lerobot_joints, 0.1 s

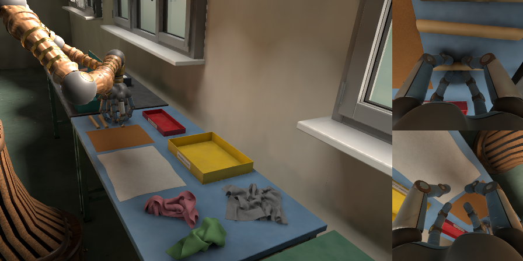R joints 71 60 -110 129 55 -95 -28, 469 -243 219, 0 0 -100, 0 100 0, 54, tips 0 -37 179, 36 0 179, 0 36 179, -36 0 179. L joints 53 53 -110 88 52 -73 4, 610 232 18, 0 0 -100, -73 69 0, 36, tips 0 27 179, 28 0 179, 0 -28 179, -28 0 179. Torso joints 547. Base. Camera 49 -1652 808, 48 78 -40, 87 -50 6
{"right_j1.pos": 71.3, "right_j2.pos": 60.1, "right_j3.pos": -109.6, "right_j4.pos": 129.3, "right_j5.pos": 55.1, "right_j6.pos": -95.2, "right_j7.pos": -28.4, "right_grip.pos": 27, "right_thumb_x.pos": 0.0, "right_thumb_y.pos": -37.0, "right_thumb_z.pos": 178.6, "right_index_x.pos": 36.4, "right_index_y.pos": 0.0, "right_index_z.pos": 178.8, "right_middle_x.pos": 0.0, "right_middle_y.pos": 36.2, "right_middle_z.pos": 179.0, "right_ring_x.pos": -36.2, "right_ring_y.pos": 0.0, "right_ring_z.pos": 179.0, "left_j1.pos": 53.1, "left_j2.pos": 53.3, "left_j3.pos": -109.7, "left_j4.pos": 88.4, "left_j5.pos": 51.9, "left_j6.pos": -73.2, "left_j7.pos": 4.4, "left_grip.pos": 18, "left_thumb_x.pos": 0.0, "left_thumb_y.pos": 27.1, "left_thumb_z.pos": 178.9, "left_index_x.pos": 28.4, "left_index_y.pos": 0.1, "left_index_z.pos": 178.9, "left_middle_x.pos": 0.0, "left_middle_y.pos": -28.1, "left_middle_z.pos": 178.9, "left_ring_x.pos": -28.2, "left_ring_y.pos": 0.2, "left_ring_z.pos": 178.9, "t1.pos": 546.6, "forward.pos": 0.0, "left.pos": 0.0, "turn_left.pos": 0.0}

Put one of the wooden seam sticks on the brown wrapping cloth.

{"right_j1.pos": 71.3, "right_j2.pos": 60.2, "right_j3.pos": -109.5, "right_j4.pos": 129.3, "right_j5.pos": 55.1, "right_j6.pos": -95.2, "right_j7.pos": -28.4, "right_grip.pos": 27, "right_thumb_x.pos": 0.0, "right_thumb_y.pos": -37.4, "right_thumb_z.pos": 178.5, "right_index_x.pos": 36.7, "right_index_y.pos": 0.0, "right_index_z.pos": 179.0, "right_middle_x.pos": 0.0, "right_middle_y.pos": 36.6, "right_middle_z.pos": 179.1, "right_ring_x.pos": -36.6, "right_ring_y.pos": 0.0, "right_ring_z.pos": 179.1, "left_j1.pos": 53.1, "left_j2.pos": 53.1, "left_j3.pos": -109.8, "left_j4.pos": 88.1, "left_j5.pos": 52.0, "left_j6.pos": -73.0, "left_j7.pos": 4.2, "left_grip.pos": 12, "left_thumb_x.pos": 0.0, "left_thumb_y.pos": 21.1, "left_thumb_z.pos": 175.9, "left_index_x.pos": 18.4, "left_index_y.pos": 0.1, "left_index_z.pos": 174.9, "left_middle_x.pos": 0.0, "left_middle_y.pos": -18.1, "left_middle_z.pos": 174.9, "left_ring_x.pos": -18.2, "left_ring_y.pos": 0.2, "left_ring_z.pos": 174.9, "t1.pos": 546.4, "forward.pos": 0.1, "left.pos": 0.0, "turn_left.pos": 0.0}
